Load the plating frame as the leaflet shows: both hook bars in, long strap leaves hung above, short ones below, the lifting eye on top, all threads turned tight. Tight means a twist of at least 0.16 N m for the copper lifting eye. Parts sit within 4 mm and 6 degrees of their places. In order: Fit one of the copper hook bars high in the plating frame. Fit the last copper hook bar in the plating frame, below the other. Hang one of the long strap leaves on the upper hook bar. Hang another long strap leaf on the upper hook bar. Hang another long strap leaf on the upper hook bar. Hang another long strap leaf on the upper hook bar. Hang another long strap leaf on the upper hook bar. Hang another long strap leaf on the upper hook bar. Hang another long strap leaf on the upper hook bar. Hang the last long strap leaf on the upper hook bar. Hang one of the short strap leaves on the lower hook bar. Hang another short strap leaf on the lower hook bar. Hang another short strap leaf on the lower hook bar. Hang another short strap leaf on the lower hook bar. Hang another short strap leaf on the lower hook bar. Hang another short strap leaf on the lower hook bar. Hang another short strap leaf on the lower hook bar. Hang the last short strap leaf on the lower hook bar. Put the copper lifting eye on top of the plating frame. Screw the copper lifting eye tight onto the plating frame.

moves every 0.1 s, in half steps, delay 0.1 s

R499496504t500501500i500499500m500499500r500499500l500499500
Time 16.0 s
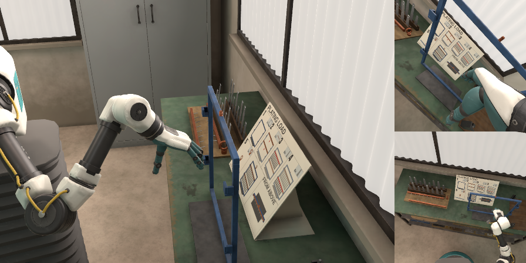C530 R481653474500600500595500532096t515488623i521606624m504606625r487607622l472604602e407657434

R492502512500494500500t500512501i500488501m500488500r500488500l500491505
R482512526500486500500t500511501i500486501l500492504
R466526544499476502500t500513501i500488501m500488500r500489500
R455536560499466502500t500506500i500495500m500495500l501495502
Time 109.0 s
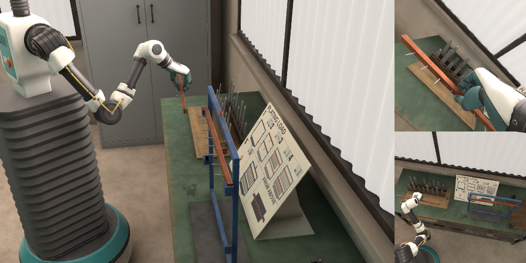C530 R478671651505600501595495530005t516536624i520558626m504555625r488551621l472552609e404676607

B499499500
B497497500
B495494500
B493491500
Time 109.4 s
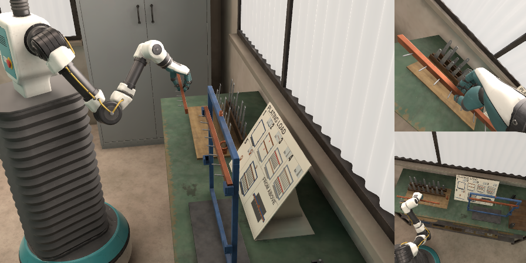C530 R478671650505600501595495530005t515536624i522557626m504555625r487552622l472552609e404676606

B491488500
B489486500
B486484500
B485482500
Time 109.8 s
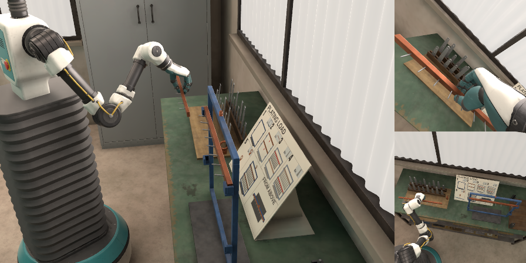C530 R478671644505600501595495530005t515536624i522557626m504555625r487553622l472552609e404676599

B483479500
B481477500
B479475500
B478473500
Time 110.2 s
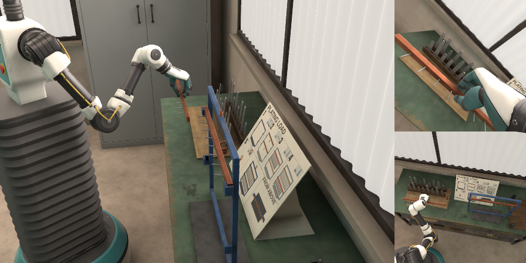C530 R478671633505600501595495530005t515536624i522557626m504555625r487553622l472552609e404676588

B476471500
B475469500
Rt499535482r501493497 B474468500
B473467500
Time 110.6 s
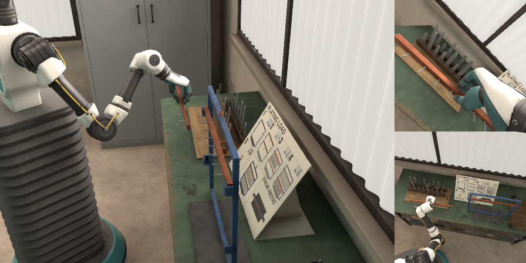C530 R478671617505600501595495530005t515536624i522557626m504555625r487553622l472552609e404676573

B471465500
B470464500
B469463500
B469462500
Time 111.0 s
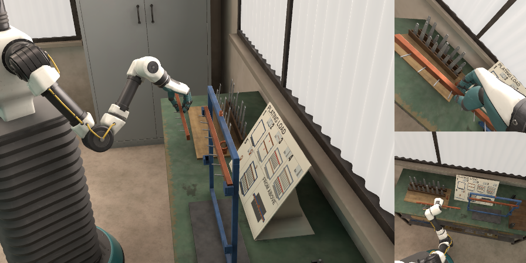C530 R478671598505600501595495530005t515536624i522557626m504555625r487553622l472552609e404676554

B468461500
B468461499
B467460500
B467460500
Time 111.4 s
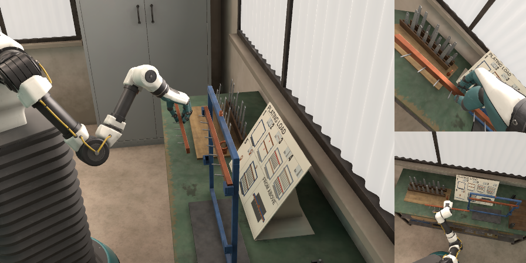C530 R479671576505600501595495530005t515536624i522557626m504555625r487553622l472552609e404676532

B468460500
B468460500
B467460500
B468461500
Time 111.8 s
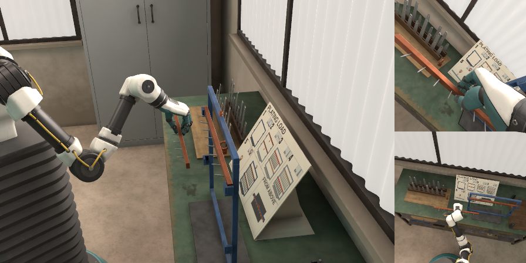C530 R479671555505600501595495530005t515536624i522557626m504555625r487553622l472552609e405676510

B468461500
B469463500
B469463500
B471464500
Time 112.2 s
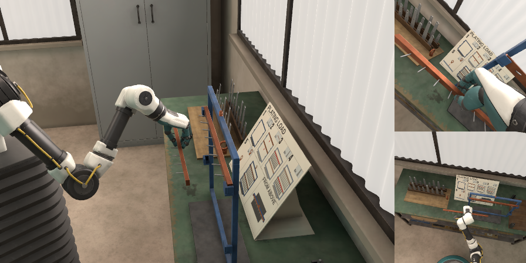C530 R479671533505600501595495530005t515536624i522557626m504555625r487553622l472552609e405676489

B472465500
B473467499
B474469499
Rt499534483i498474486r501492496 B475471500
